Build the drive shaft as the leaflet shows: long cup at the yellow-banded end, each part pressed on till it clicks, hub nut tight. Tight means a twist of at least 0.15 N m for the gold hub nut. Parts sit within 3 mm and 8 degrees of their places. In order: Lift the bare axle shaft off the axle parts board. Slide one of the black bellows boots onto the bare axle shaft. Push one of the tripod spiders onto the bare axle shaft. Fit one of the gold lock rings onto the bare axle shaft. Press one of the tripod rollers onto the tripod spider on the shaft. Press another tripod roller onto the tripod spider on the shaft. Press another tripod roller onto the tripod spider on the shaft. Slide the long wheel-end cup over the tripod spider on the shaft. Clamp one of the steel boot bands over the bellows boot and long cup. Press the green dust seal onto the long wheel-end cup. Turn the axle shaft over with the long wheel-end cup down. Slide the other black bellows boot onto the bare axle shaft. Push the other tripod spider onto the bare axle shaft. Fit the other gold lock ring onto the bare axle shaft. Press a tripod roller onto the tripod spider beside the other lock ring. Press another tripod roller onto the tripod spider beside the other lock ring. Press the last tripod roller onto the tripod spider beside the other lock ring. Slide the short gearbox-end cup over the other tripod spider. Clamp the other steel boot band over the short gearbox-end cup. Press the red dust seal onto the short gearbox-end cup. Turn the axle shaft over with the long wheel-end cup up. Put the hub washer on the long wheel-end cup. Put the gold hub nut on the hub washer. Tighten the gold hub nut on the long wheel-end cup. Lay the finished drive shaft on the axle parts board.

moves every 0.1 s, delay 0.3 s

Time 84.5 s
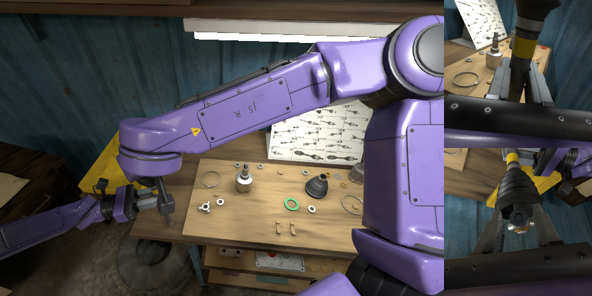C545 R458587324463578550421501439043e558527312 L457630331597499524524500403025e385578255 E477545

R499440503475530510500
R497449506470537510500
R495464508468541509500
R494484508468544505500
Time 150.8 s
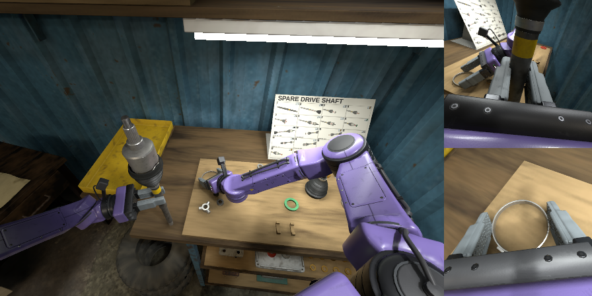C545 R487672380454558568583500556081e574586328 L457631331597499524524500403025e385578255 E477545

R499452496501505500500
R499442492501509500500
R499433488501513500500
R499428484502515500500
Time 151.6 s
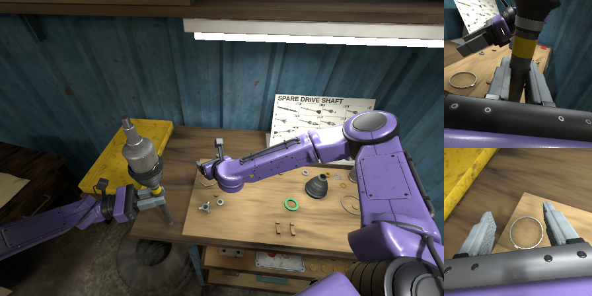C545 R487640375465555576591500542071e579570327 L457631331597499524524500403025e385578256 E477545

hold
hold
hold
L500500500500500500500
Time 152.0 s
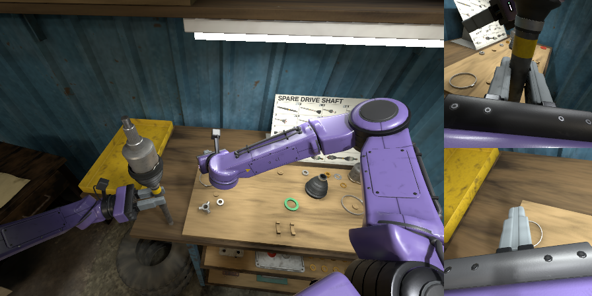C545 R487630373472555579594499534000e577562327 L457631331597499524524500403025e385578256 E477545

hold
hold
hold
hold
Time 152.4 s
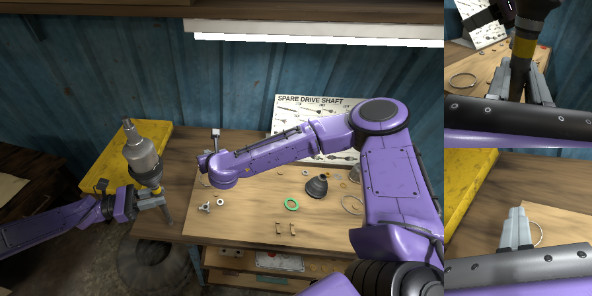C545 R487630373472555579594499534000e577562327 L457631331597499524524500403025e385578256 E477545

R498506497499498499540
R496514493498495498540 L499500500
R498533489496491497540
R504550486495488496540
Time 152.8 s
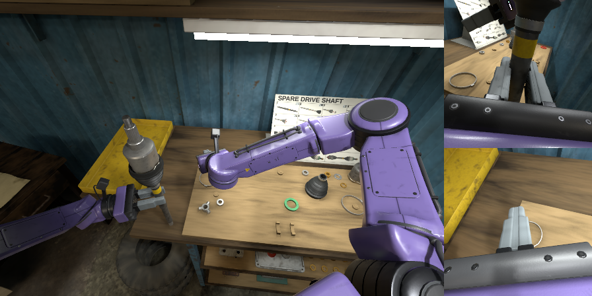C545 R487630373472555579594499534000e577562327 L457631331597500524524500403025e385578255 E477545

R516559488496486498540 L500500500
R525556491498486502516
R524548497500489504500
R515539501502492504500
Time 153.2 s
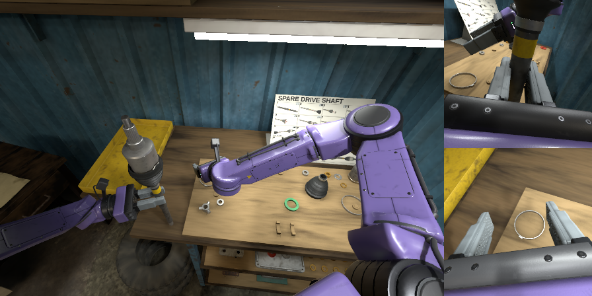C545 R486639370468559574591497542078e577566327 L457631331597499524524499403025e385578255 E477545

R506528503502495502500
R500518503
R498509502
hold
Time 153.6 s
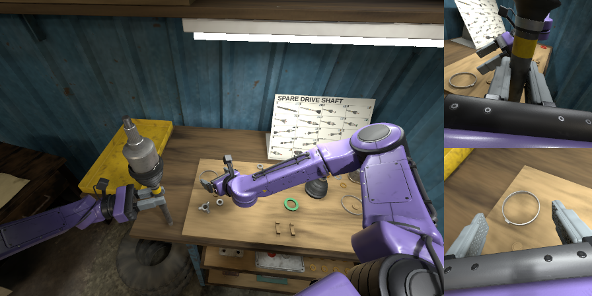C545 R493658368455558568584500555094e585576325 L457631331597500524524500403025e384578255 E477545

hold
hold
hold
R499502502
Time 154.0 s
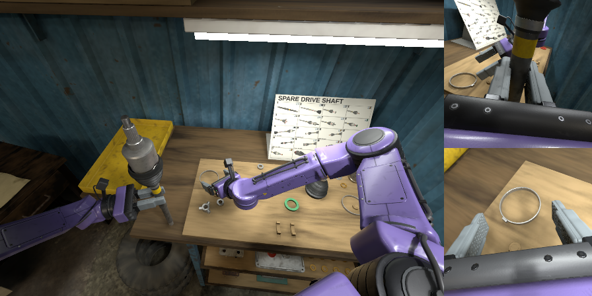C545 R493662369454557568583500556094e585579325 L457631331597499524524499403025e385578255 E477545

R496504505
R492510512
R488516519
R485519523
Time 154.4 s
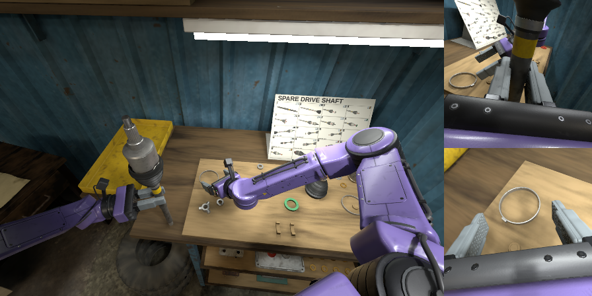C545 R493662369454557568583500556094e584579325 L457631331597500524524500403025e385578255 E477545

R484519523
R487516519
R490512514
R494507508500500501500
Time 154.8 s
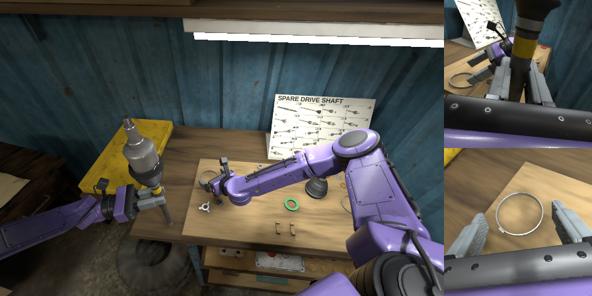C545 R489667376454557568583500556094e579582327 L457631331597500524524499403025e385578255 E477545

R497504505
hold
R500501501500500500460
R500500500500500500460
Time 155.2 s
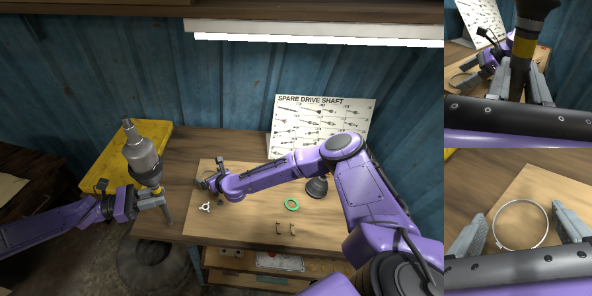C545 R486672381454557568583500556094e573585328 L457631331597499524524499403025e385578255 E477545

R500500500500500500460
R500500500500500500490
R500499500500500500490
R500496500500500500490
R500491499
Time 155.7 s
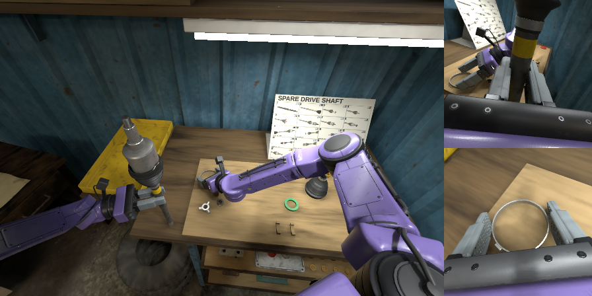C545 R485672381454557568583500556082e573586328 L457631331597499524524500403025e385578255 E477545

R500479499
R500466499500501500500
R500452495500505500500
R499442491501509500500
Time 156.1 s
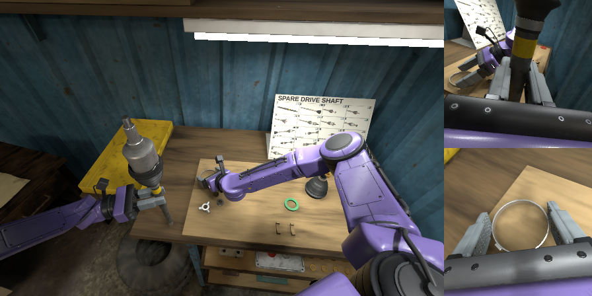C545 R485670381454557568583500556082e573585328 L457631331597499524524499403025e385578255 E477545

R499433487501513500500
R499427484502515500500
R499425482502517500500
R499424481502517500500
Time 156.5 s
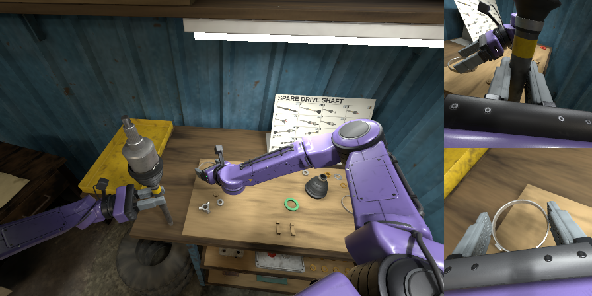C545 R485656379457557570585500552082e576576328 L457631331597499524524499403025e385578255 E477545

R498425480502516500500
R497425479501515500500
R496425478501515500500
R496424478501514500500
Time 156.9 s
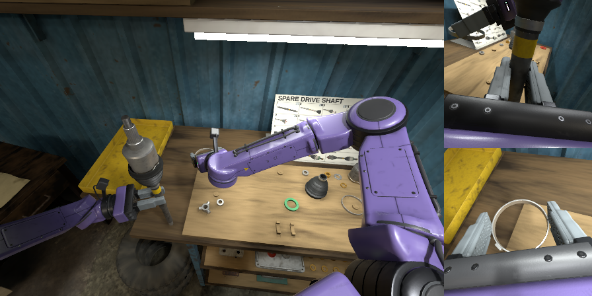C545 R485627373472554579594500533082e576561327 L457631331597499524524500403025e385578255 E477545

R495425477501513500500
R494425477501512500500
R493425476501510500500
R491426474501509500500
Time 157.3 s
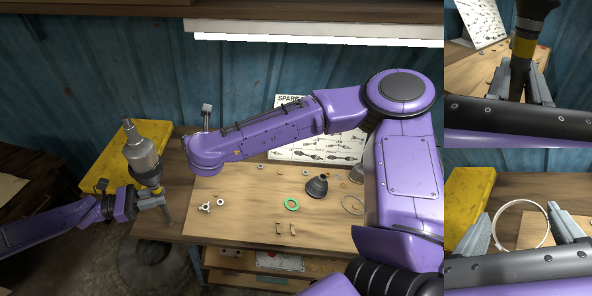C545 R484601365486553583599500517082e572547323 L457631331597499524524500403025e385578256 E477545

R488427472500507500500
R485429470500506500500
R480431468499503500500
R475436465499499500500
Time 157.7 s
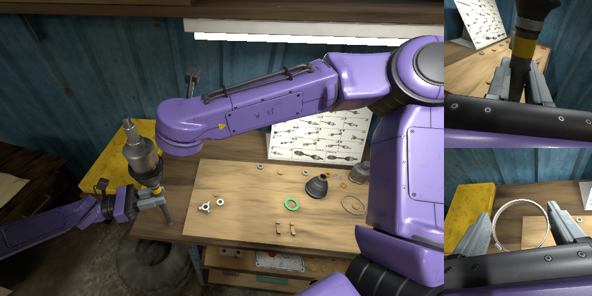C545 R482575357496552585600500505082e567533316 L457631331597499524524500403025e385578255 E477545

R467447461498494499500
R460461459497489499500
R454482462496484499500
R452501469496483499500
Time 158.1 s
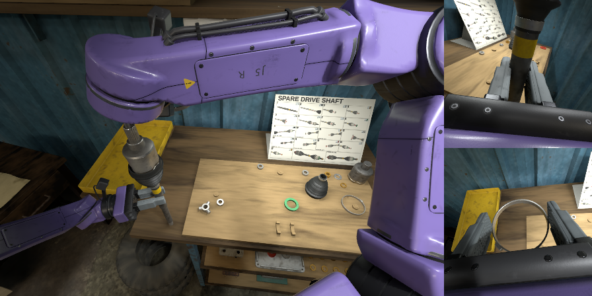C545 R474551345498553585600500502082e560522307 L457631331597499524524500403025e385578256 E477545

R459515483497486499500
R469519496
R480516504
R489511505
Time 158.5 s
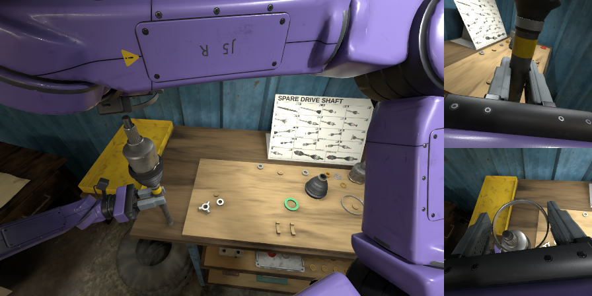C545 R459545333485557581598498519082e551518303 L457631331597499524524500403025e385578256 E477545

R495505503500499501500
hold
hold
hold
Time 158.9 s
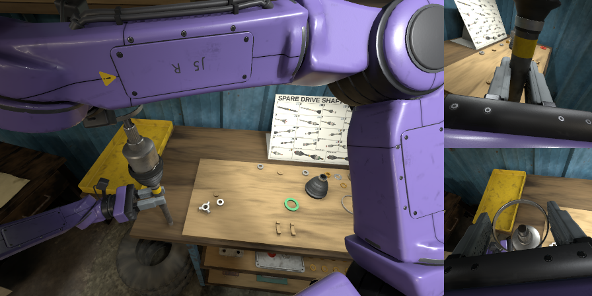C545 R452550333482558579597498524082e544521305 L457631331597499524524499403025e385578255 E477545

R501504500499500500500
R502510500499500499500
R502521501498500499500
R502532501
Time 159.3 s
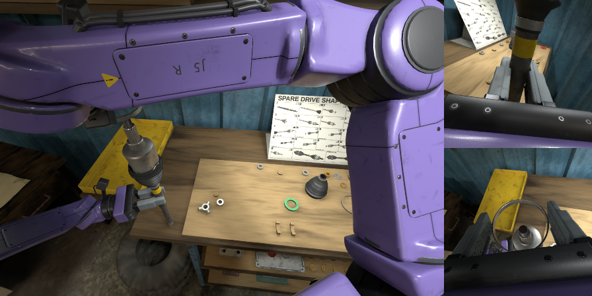C545 R451551333481558579597499525082e544521306 L457631331597499524524500403025e385578255 E477545

R502541500
R502545499
R501546499
R500546499
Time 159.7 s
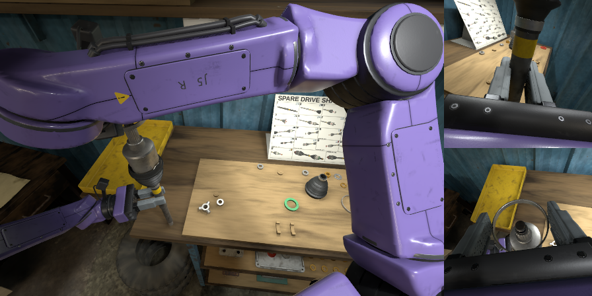C545 R452559333481560578597499525082e544523308 L457631331597499524524500403025e385578255 E477545

R500543499
R501539499
R501532499
R501527499
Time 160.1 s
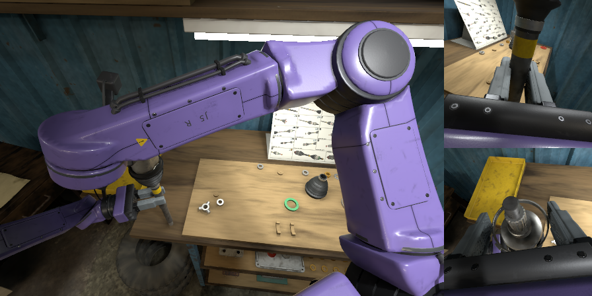C545 R452575333481560578597499524082e543528312 L457631331597499524524500403025e385578255 E477545

R500519500
R500512500
hold
R500502499
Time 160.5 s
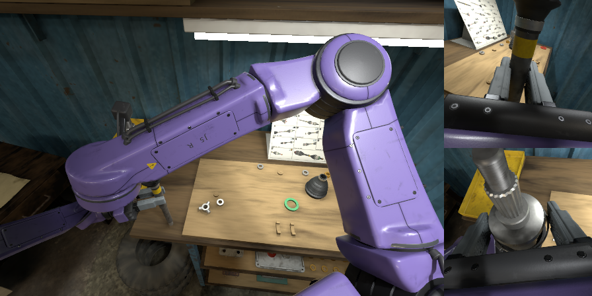C545 R453586333481560578597499524082e541532315 L457631331597499524524499403025e385578255 E477545

hold
hold
hold
R500501500
R500502500
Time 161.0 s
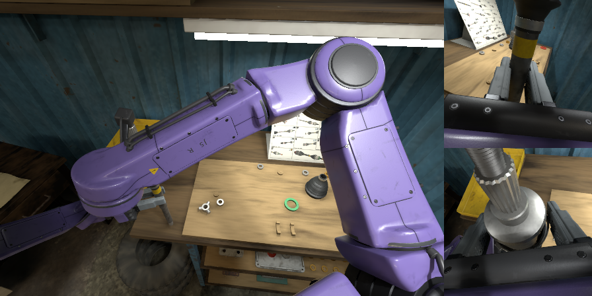C545 R453588333481560578597499525082e540533315 L457631331597499524524500403025e385578255 E477545

R500504500
R500506500
R500507500
R500507500
R500506500
